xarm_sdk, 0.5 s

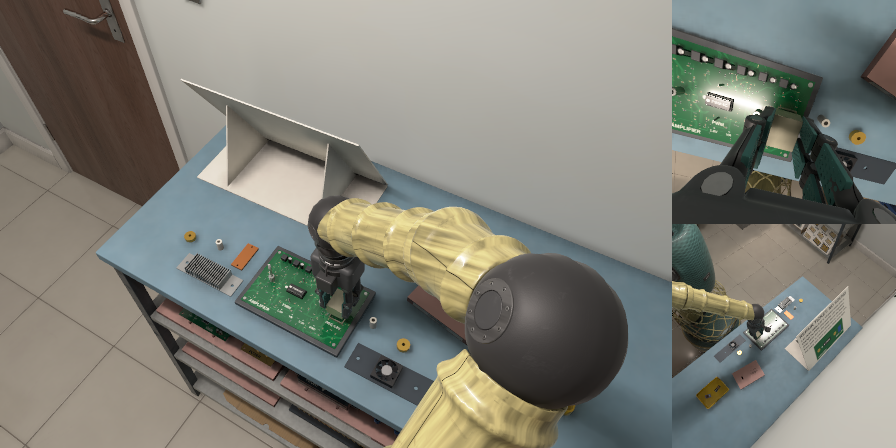R 645 -172 75, -1 -1 -100, -30 -95 1, 33. Base. Camera 129 -306 997, 59 15 -79, 22 -98 -3
arm.set_servo_cartesian([645.2, -172.0, 75.4, 179.6, 0.2, -17.3])
arm.set_gripper_position(254)
base.move(0.0, 0.0, 0.0)

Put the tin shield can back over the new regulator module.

arm.set_servo_cartesian([644.5, -172.8, 67.7, 179.6, 0.2, -17.3])
arm.set_gripper_position(0)
